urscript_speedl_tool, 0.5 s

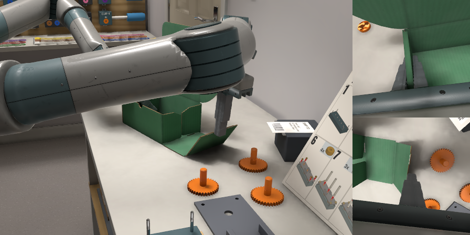R 116 416 990, -7 99 9, 61 11 -78, 0. L -82 476 1314, 53 74 42, 62 1 -79, 9. Base. Camera 501, 0 36 93, 100 -1 0

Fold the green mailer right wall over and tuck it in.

speedl(in_tool([-0.003, -0.113, -0.073, 0.57, 0.00, 0.00]), a=5) # right
rq_move(255) # right
speedl(in_tool([0.000, 0.000, 0.000, 0.00, 0.00, 0.00]), a=5) # left
rq_move(242) # left
set_base([0.000, 0.000, 0.000])
